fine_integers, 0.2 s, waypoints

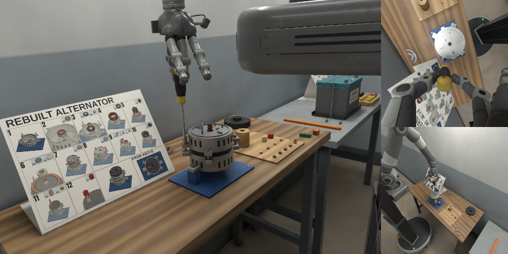R 449 -173 314, 0 0 -100, -76 65 0, 29, tips 0 -27 176, 30 125 157, 0 25 179, -30 125 157. Base. Camera 21 530 433, 47 -82 -31, -88 -48 -7
44941,-17349,31377,13175,-28466,30,2878,0,-2738,17585,3034,12483,15684,0,2470,17861,-3034,12455,15718,0,0,0

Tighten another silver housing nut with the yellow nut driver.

44958,-17365,31352,9477,-29899,19,1098,0,-438,16585,3034,11783,16284,0,-1230,15961,-3034,11855,16218,0,-10,0
